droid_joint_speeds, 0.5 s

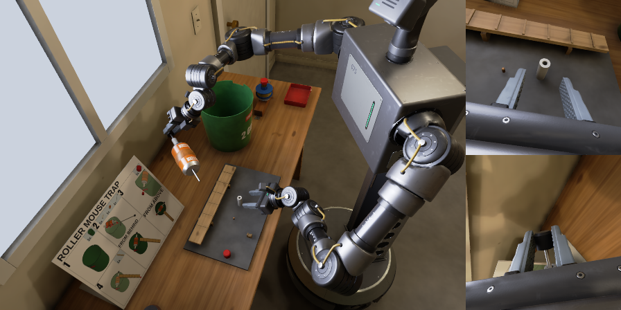R joints 79 29 -80 84 -67 -48 28, 726 -234 254, 69 -12 -72, -72 -26 -64, 25. L joints 45 27 -105 109 26 -52 -127, 475 10 71, 67 -47 -57, -58 -82 0, 50. Torso joints 838. Base. Camera 571 702 1158, -5 -65 -76, -98 16 -7

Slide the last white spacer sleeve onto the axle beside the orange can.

[0.00, 0.00, 0.00, 0.00, 0.00, 0.00, 0.00, 1.00, 0.00, -0.04, 0.02, -0.10, -0.07, 0.05, 0.07, 0.55, 0.000, 0.000, 0.000, 0.000]
